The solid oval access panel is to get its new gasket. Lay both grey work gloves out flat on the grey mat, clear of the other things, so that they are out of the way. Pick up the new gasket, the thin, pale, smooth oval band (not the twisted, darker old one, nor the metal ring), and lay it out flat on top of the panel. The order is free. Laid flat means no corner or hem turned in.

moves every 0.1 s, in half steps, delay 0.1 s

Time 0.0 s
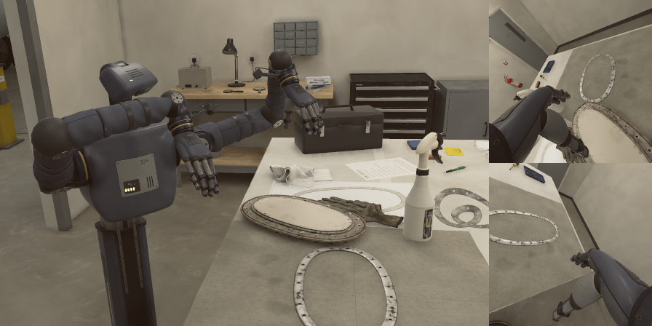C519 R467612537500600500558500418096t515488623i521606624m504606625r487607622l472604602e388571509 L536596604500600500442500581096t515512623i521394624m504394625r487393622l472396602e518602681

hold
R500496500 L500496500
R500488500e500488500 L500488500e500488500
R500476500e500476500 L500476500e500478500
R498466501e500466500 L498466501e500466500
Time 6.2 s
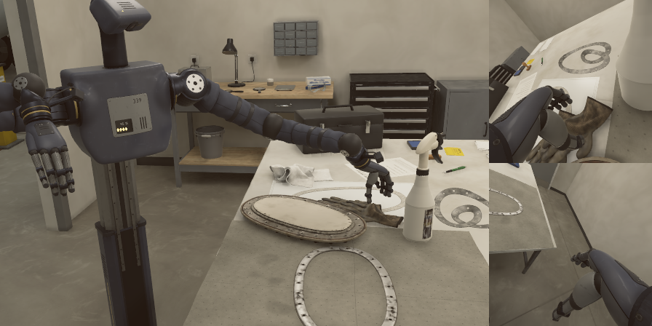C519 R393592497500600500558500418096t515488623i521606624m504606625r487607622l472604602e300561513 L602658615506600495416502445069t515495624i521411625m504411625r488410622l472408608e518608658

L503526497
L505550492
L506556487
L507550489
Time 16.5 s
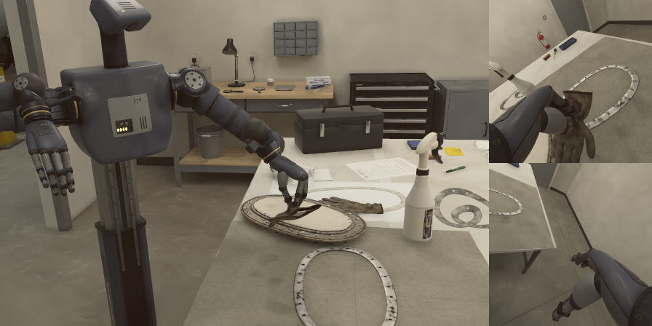C519 R394592497500600500558500418096t515488623i521606624m504606625r487607622l472604602e300561513 L523634540498599483405504531000t517457624i523446627m504455625r487453621l472451610e513619628

L441514415496526500500e482508439
L443514414496526500500e480504441
L442516413496528500500e475504439
L440516413497526499500e473502438
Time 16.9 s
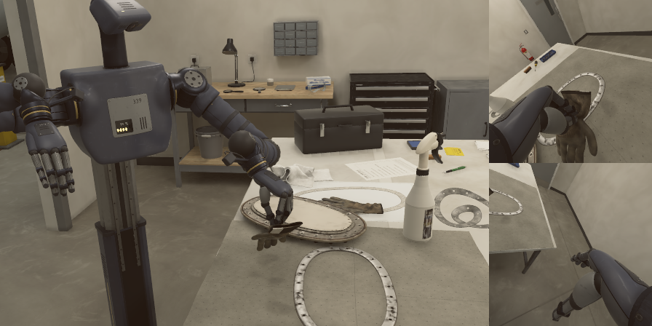C519 R393592497500600500558500418096t515488623i521606624m504606625r487607622l472604602e300561513 L510637521495598481413505550000t516457624i523446627m504455625r487453621l472451610e508620614

L442520413497522499500e470502436
L445524414496518500500e465502438
L445534416497512499500e458502437
L450542416e450500435
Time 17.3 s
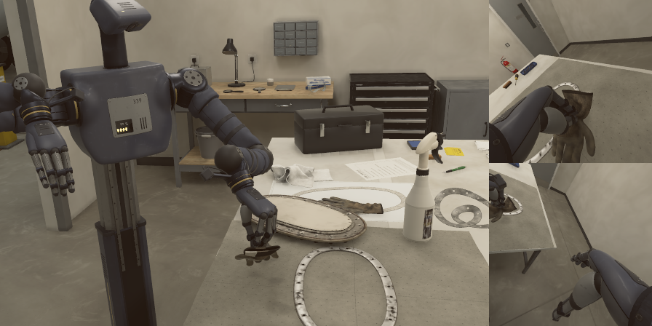C519 R393592497500600500558500418096t515488623i521606624m504606625r487607622l472604602e300561513 L498642501493598481422507563000t516456624i523446627m504454625r487453621l472451610e500620600

L456554420498500501500e446500439
L462564425
L466572430
L471572432
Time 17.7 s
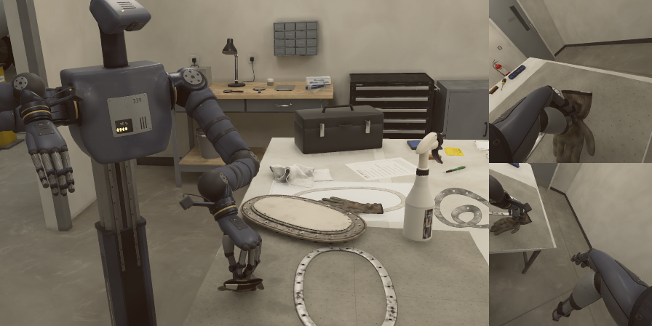C519 R393592497500600500558500418096t515488623i521606624m504606625r487607622l472604602e300561513 L488654484493598481423507564000t516456623i523446627m504454625r487453621l472451610e488619587

L473568438e446482445
L475562443e454468445
L482548456e461464453
L490532467t505463477i495529486e467468463
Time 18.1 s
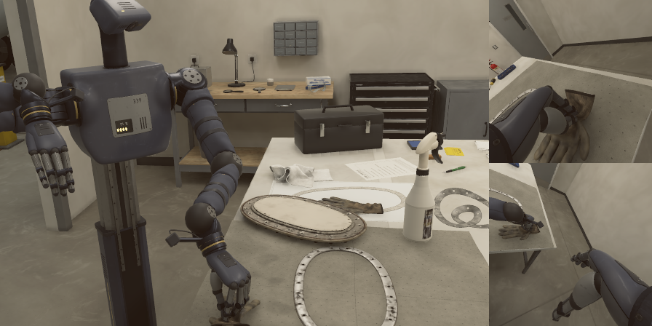C519 R393592497500600500558500418096t515488623i521606624m504606625r487607622l472604602e300561513 L482668470493598481423507564000t516456623i523446627m504454625r487453621l472451610e477613575

L496516484t503477487i497517492m501500497r499492502l498493501e482482479
Lt500507500i498494499m500485501r499482502l497479502
Lt499529502i498479500m500468501r498470501l499472500
L503500501t498535502i496475499m500471501r501478500
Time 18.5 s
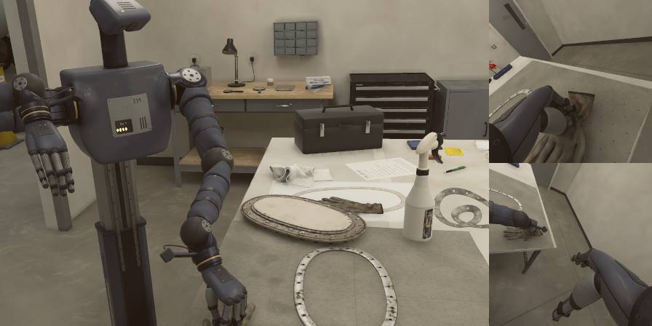C519 R393592497500600500558500418096t515488623i521606624m504606625r487607622l472604602e300561513 L481671467493598480423507563000t517456622i524443626m504446625r486441623l470438611e475611572

Li497478498r502488499
Lt500511499i499490498m500491499r502492499l502492499
Lt500501500i499497500m500497500
Lr500496499
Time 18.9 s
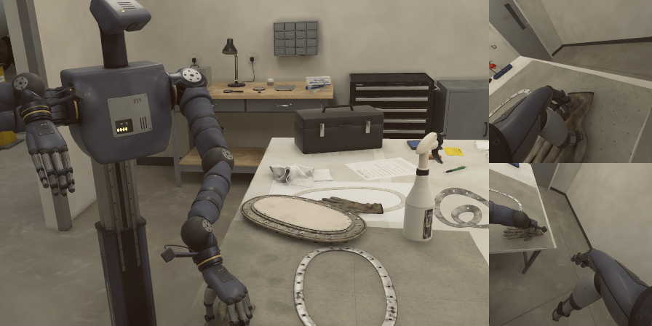C519 R393592497500600500558500418096t515488623i521606624m504606625r487607622l472604602e300561513 L481671467493598480423507563053t515488624i521420625m504420625r488422622l472419610e475611572

Lt500499500
hold
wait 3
L502500499
hold
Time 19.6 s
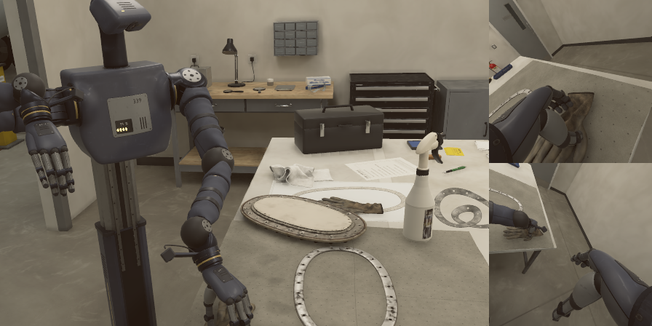C519 R393592497500600500558500418096t515488623i521606624m504606625r487607622l472604602e300561513 L481671467493598480423507563052t515487624i521420626m504420625r488419621l473417609e475611572

hold
hold
L502462506t500502500i500498500m500498500r500498500l500498500e534488505
L503424514e566472512
L512408532500496500500e576472521
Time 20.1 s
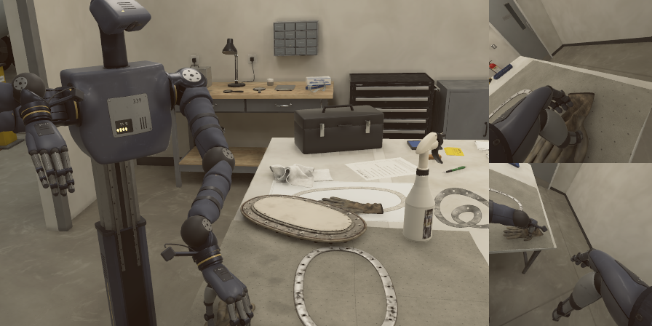C519 R393592496500600500558500418096t515488623i521606624m504606625r487607622l472604602e300561513 L481666467493598480423508563054t515488624i521419626m504419625r488419621l472416609e482608573

L520410548503492501500e571482531
L529424566503486501500e566494540
L536442580503478503500e562500547
L544464590503474503500
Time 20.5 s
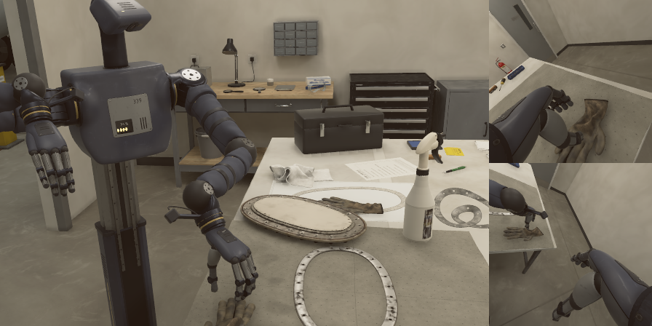C519 R394592497500600500558500418096t515488623i521606624m504606625r487607622l472604602e300561513 L486648479495598480418507556056t515489624i521418626m504418625r488418621l472415609e496606582

L548482595503474503500
L549492599505474502500
L550492601504472500500e545510564
L550494601504472500500e543506565
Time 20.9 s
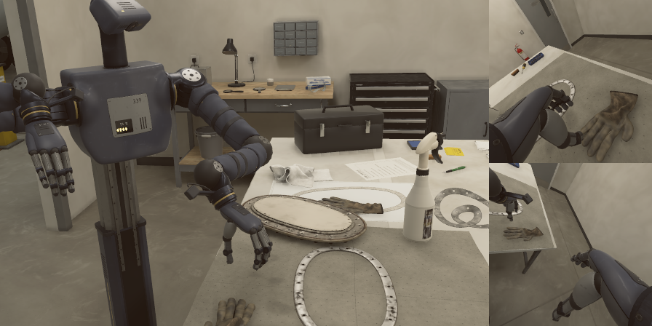C519 R394592497500600500558500418096t515488623i521606624m504606625r487607622l472604602e300561513 L496644500497598480408505539056t515489624i521418626m504418625r488418621l472415609e507609595

L549494599503474503500e538506567
L549494599503474503500e534506569
L547494600505472502500e532502569
L549494599504472500500e528498571
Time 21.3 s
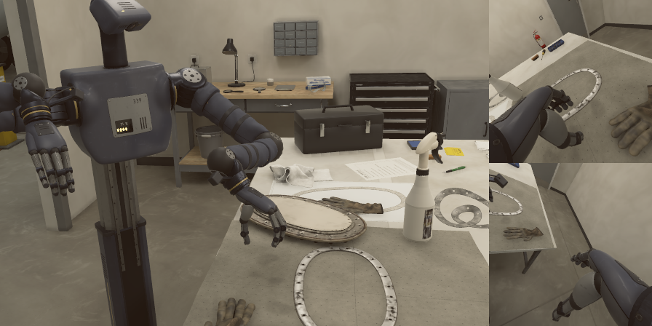C519 R393592497500600500558500418096t515488623i521606624m504606625r487607622l472604602e300561513 L507643521499598481402503520056t515489624i521418626m504418625r488418621l472415609e514610611

L549494599503472501500e527496573
L549494599503472503500
L549494599505474502500
L551494598504474500500
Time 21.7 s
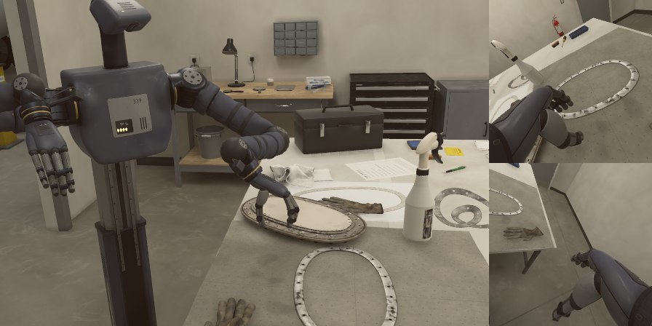C519 R393592497500600500558500418096t515488623i521606624m504606625r487607622l472604602e300561513 L517641542501599483400501500056t515489624i521418626m504418625r488418621l472415609e519609627

L551494596503472501500
L554496595503472501500e515472580
L557498592503474503500e514466578
L562500588503474503500e509466578
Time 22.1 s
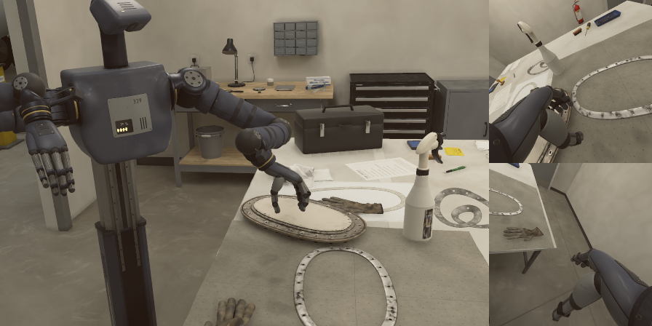C519 R394592497500600500558500418096t515488623i521606624m504606625r487607622l472604602e300561513 L529640563504599485402501479056t515489624i521418626m504418625r488418621l472415609e523604645

L564502587504474500500e505464573
L567504584504474500500e504458569
L571504583503472501500
L572504580503472501500
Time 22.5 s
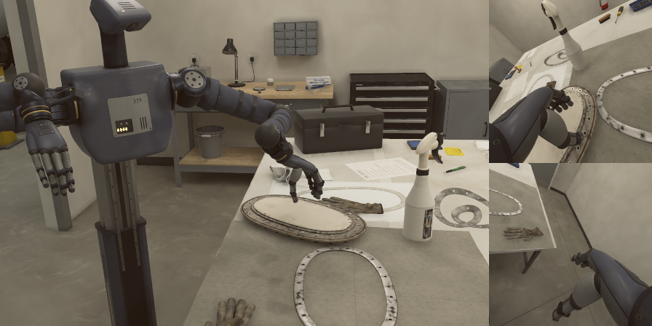C519 R393592497500600500558500418096t515488623i521606624m504606625r487607622l472604602e300561513 L543641582505599488408500461056t515489624i521418626m504418625r488418621l472415609e523595660

L570506581503474501500
L570506581503474501500
L572504580503474501500
L572504580503474501500
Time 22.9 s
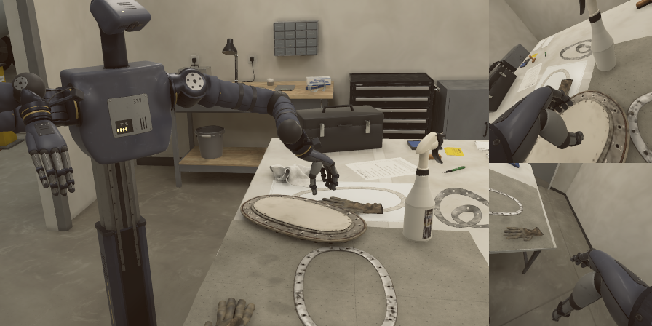C519 R394592497500600500558500418096t515488623i521606624m504606625r487607622l472604602e300561513 L558642600506599491418499443056t515489624i521418626m504418625r488418621l472415609e522586671

L570506581503474501500
L570506581503474501500
L572506580503474501500
L570514581502476499500
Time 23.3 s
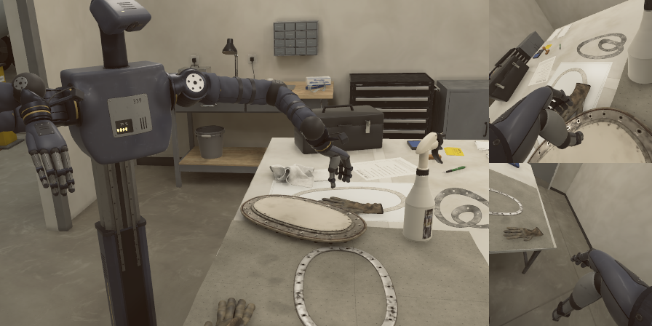C519 R393592497500600500558500418096t515488623i521606624m504606625r487607622l472604602e300561513 L574644618506600493431499428056t515489624i521418626m504418625r488418621l473415609e521579676

L569524577502480499500
L561544567
L550564554
L532572535
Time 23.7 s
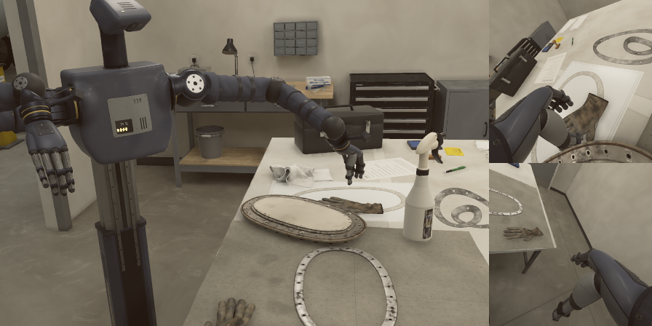C519 R393592497500600500558500418096t515488623i521606624m504606625r487607622l472604602e300561513 L588651634506600495440500420056t515489624i521418626m504418625r488418621l472415609e521580676

L516568515
L506542504
hold
hold
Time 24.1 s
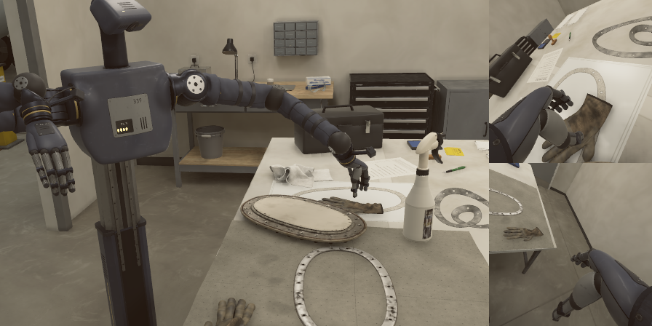C519 R394592497500600500558500418096t515488623i521606624m504606625r487607622l472604602e300561513 L592662638506600495439500420056t515489624i521418626m504418625r488418621l472415609e520585674

hold
L500500500500498500500
hold
L500518500500500500500
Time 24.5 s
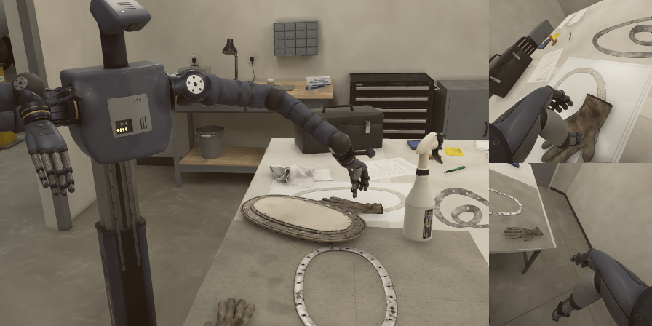C519 R393592497500600500558500418096t515488623i521606624m504606625r487607622l472604602e300561513 L592662638506600495440500420056t515489624i521418626m504418625r488418621l473415609e520586674

L501546504
L502560506
L504552505
L503534503
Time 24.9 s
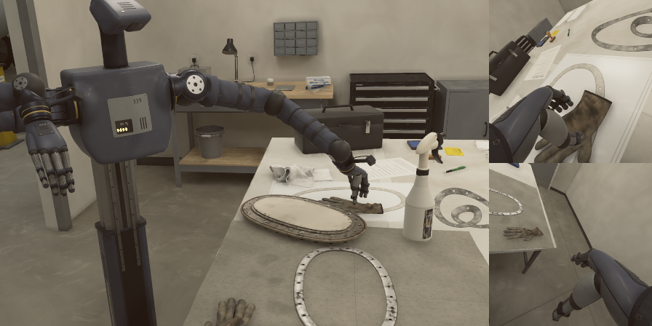C519 R393592497500600500558500418096t515488623i521606624m504606625r487607622l472604602e300561513 L592672638506600495440500420056t515489624i521418626m504418625r488418621l472415609e520592671

L501514502
hold
hold
Lt500495500i500504500m500505500r500505500l500504500
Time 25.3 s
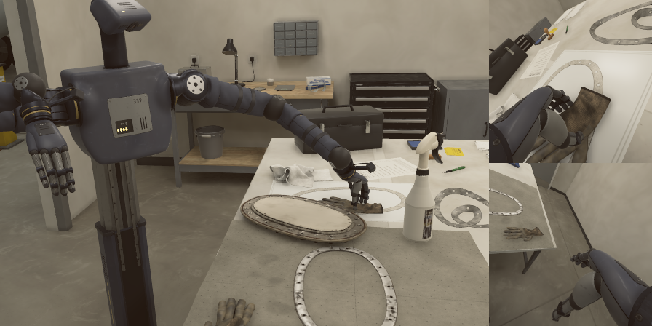C519 R394592497500600500558500418096t515488623i521606624m504606625r487607622l472604602e300561513 L592675639506600495440500420056t515489624i521418626m504418625r488418621l473415609e520593671

hold
Lt500495500i500505500m500505500r500505500
Lt500496500i500505500m500505500r500505500l500503500
Lt500496500i500506500m500505500r500505500l500504500
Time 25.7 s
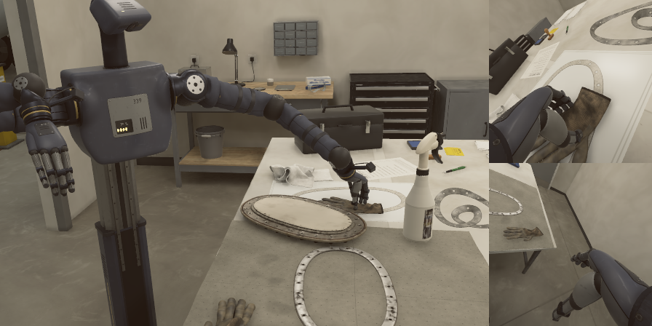C519 R394592497500600500558500418096t515488623i521606624m504606625r487607622l472604602e300561513 L592675639506600495440500420047t515484624i520422626m504423625r488423621l473419610e520593671

Lt500496500i501506500m500505500r500505500
Lt500496500i501506500m500505500r500505500l500504500
Lt500496500i500506500m500505500r500505500l500504500
Lt500496500i500506500m500506500r500505500
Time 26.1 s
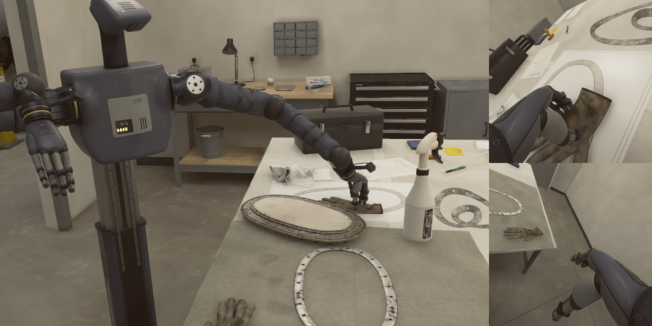C519 R393592497500600500558500418096t515488623i521606624m504606625r487607622l472604602e300561513 L592675639506600495440500420036t515480625i521429626m504428626r488429621l473424610e520593671

Lt500495500i500506500m500506500r500505500l500504500
Lt500495500i500507500m500506500r500505500l500504500
Lt500495500i500507500m500506500r500505500l500504500
Lt499495500i500507500m500506500r500505500l500505500
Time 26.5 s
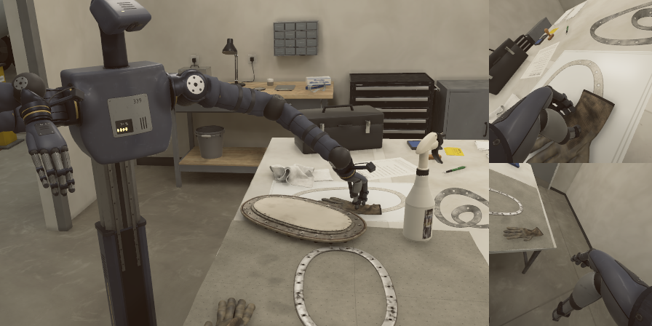C519 R394592497500600500558500418096t515488623i521606624m504606625r487607622l472604602e300561513 L592675639506600495440500420024t516475625i521437626m504435626r488435621l472429610e520593671

Lt499495500i500507500m500506500r500505500l500505500
Lt500494499i500507499m500506499r500505500l500505500
Lt500494499i500507499m500507499r500505500l500506500
Lt500495500i500507499m500506499r500505500l500506500
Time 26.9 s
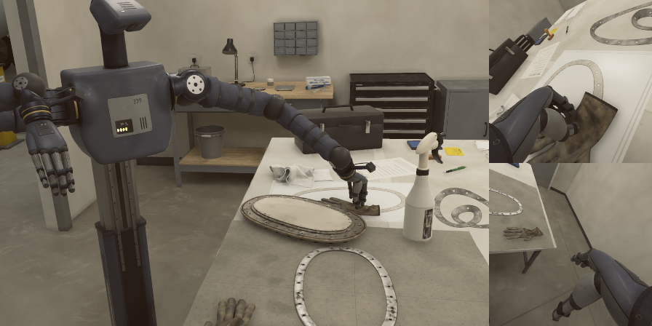C519 R394592497500600500558500418096t515488623i521606624m504606625r487607622l472604602e300561513 L592675639506600495440500420011t515469624i521446626m504442626r488441621l472435610e520593671

Lm500505500r500505500l500506500
Lt500497500i500505499m500505500r500505500l500506500
Lt500495500m500505500r500505500l500506500
Lt500495500m500506500r500505500l500506500
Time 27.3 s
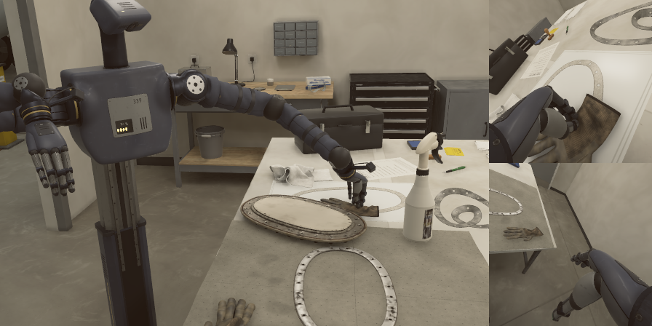C519 R394592497500600500558500418096t515488623i521606624m504606625r487607622l472604602e300561513 L592675639506600495440500420000t515465624i521452625m504448626r488447622l472442610e520593671

Lt500495500m500505500r500505500l500506500
Lt500494500l500506500
Lt500493500
Lt500492499
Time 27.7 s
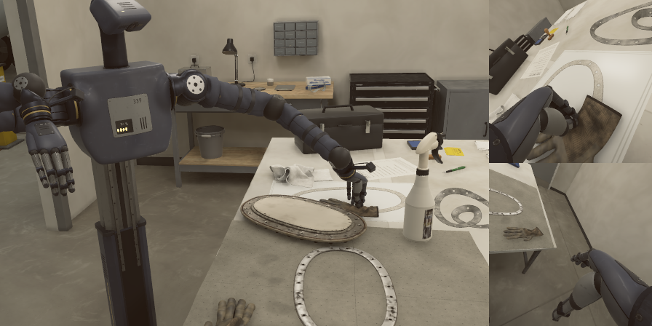C519 R394592497500600500558500418096t515488623i521606624m504606625r487607622l472604602e300561513 L592675639506600495440500420000t515462625i522451625m504452626r488453622l472449610e520593671

Lt500492499i499500500
Lt502481493i498509497m501505497
Lt504467483i497518492m501510494
Lt507455473i497527485m502513491
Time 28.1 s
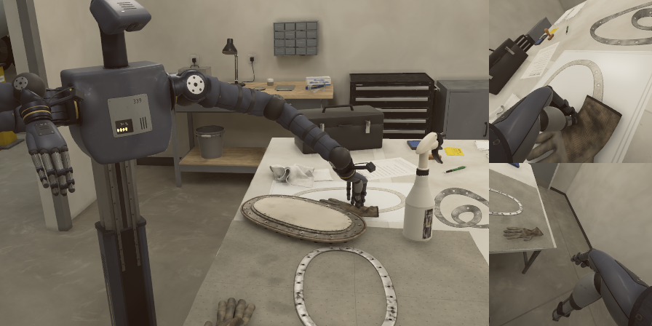C519 R394592497500600500558500418096t515488623i521606624m504606625r487607622l472604602e300561513 L592675639506600495440500420000t514457625i521449626m504452626r488453622l472451610e520593671

Lm502513492
Lt507461476i495526486m503511493
Lt507463477
L499488503
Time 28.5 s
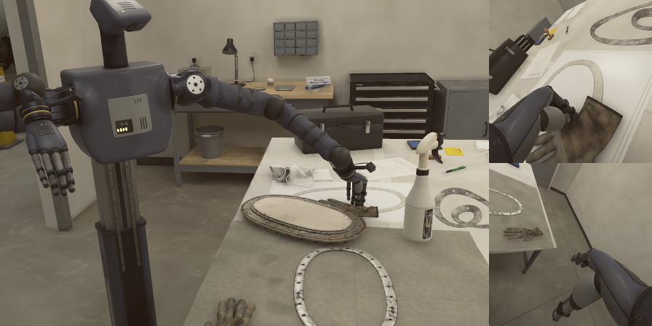C519 R394592497500600500558500418096t515488623i521606624m504606625r487607622l472604602e300561513 L592675639506600495440500420000t513449623i522450625m503453625r488453622l472451610e520593671

L502468510t507466478
L499444520
L490424525
L479412529
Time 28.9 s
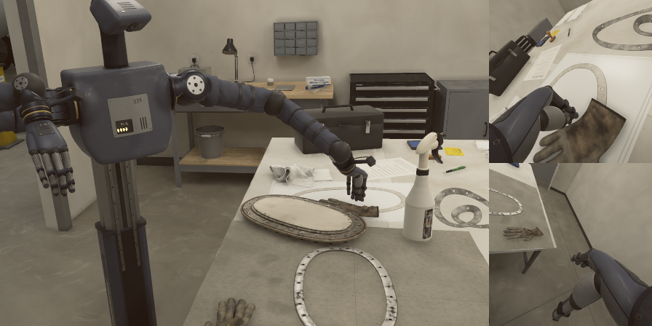C519 R394592497500600500558500418096t515488623i521606624m504606625r487607622l472604602e300561513 L592666641507600495440500420000t513447622i522451625m502453625r488453622l472451610e520583676

L468410529t502509503i499501500m502498501r500498500l500499500
L472430521t501510502i500499500m502496500r500496500l501496500
L484468510t500510501i500499500
Lm500497500
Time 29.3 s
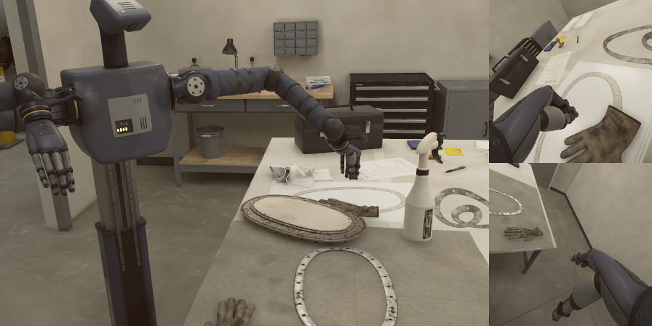C519 R393592497500600500558500418096t515488623i521606624m504606625r487607622l472604602e300561513 L587650647507600495440501420000t514450622i523447626m504452625r488451621l473449610e519566682

L503502501t499499498i499506498m499499500
Lt499503500i500503499m499498501
Lt499503500
Li500501500
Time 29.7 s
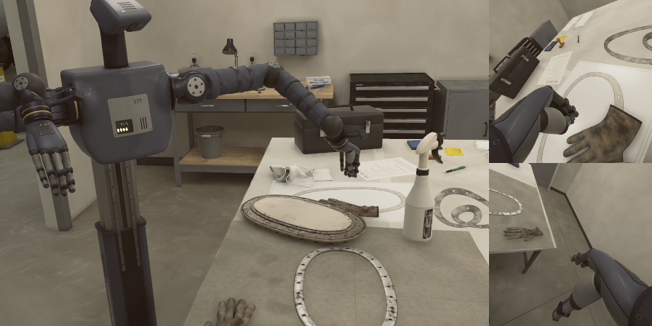C519 R394592497500600500558500418096t515488623i521606624m504606625r487607622l472604602e300561513 L587650647506600495440500420000t514451621i524448626m503453624r488449622l473447610e519566682

Lt498503500
L500498500
Lt498503501
Lt498503501m499497502
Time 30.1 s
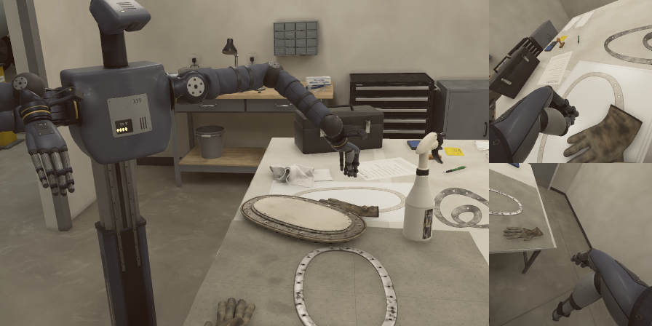C519 R393592497500600500558500418096t515488623i521606624m504606625r487607622l472604602e300561513 L587650647506600495440500420000t514452620i524448626m503453624r488449622l473447610e519566682

Li500501500
L499500498t498504501i501500500m499496502l499500500
L502506493t497514502i502492502m499488503r499491502l498492502
L503512486503500501500t497531503i502476503m497472504r499477502l497480503
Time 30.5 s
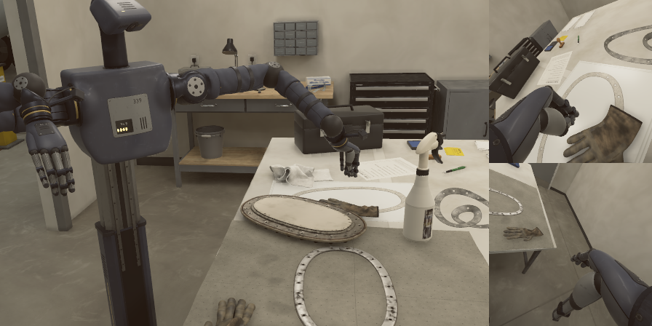C519 R393592497500600500558500418096t515488623i521606624m504606625r487607622l472604602e300561513 L587650646506600495440500420000t514455621i525448626m503450625r487448622l472446610e519567681

L508518480t498541501i501466502m497463502r500467500l501473501
L509520479502498499500t500532500i499472501m500476500r501475499l500476499
L509522479502498499500t501518499i498480498m501487498l501486498
L510524475503498501500t501506500i497491498m501494498r501493499l501489497
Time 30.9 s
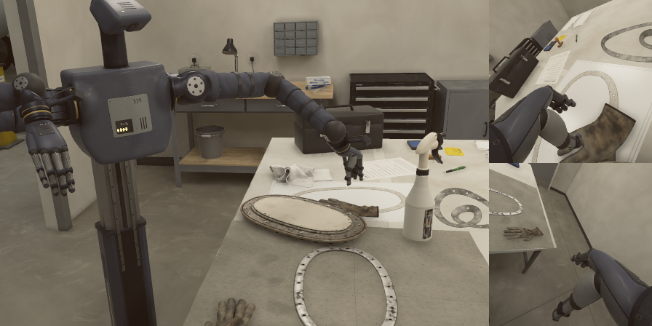C519 R394592497500600500558500418096t515488623i521606624m504606625r487607622l472604602e300561513 L589654642506600497441501420063t512494623i525416629m501417627r487416622l471416611e520577679

L510526475t501501501i498495498m501495499r500496499
L510530475504500500500t501499501i499496497m501497499
L511532477m502499499
L508534480502498499500t501499500i499497497
